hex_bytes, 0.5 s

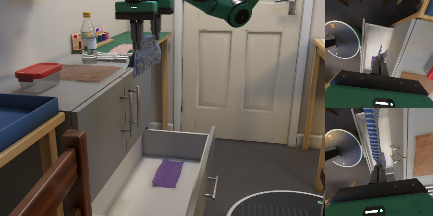R -22 168 1257, 0 100 1, -97 0 23, 3. L -72 168 1069, 1 100 0, -98 1 22, 2. Base. Camera 1127, 0 32 95, 100 0 0

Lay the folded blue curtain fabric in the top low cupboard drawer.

7FC800800800800800F5A7FC8007FF800800800F2A7F5BDF800
